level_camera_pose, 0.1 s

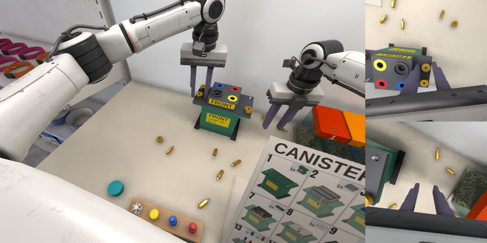R 325 431 361, 0 100 0, 99 0 -12, 39. L 61 354 446, 0 100 0, -99 0 13, 34. Base. Head 23 49. Camera 510, 0 75 66, 100 0 0
R581608340500600500599500488039 L515588361500600500401500513034 B500500500 E500500

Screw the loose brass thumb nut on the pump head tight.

L515589362500600500405500469034
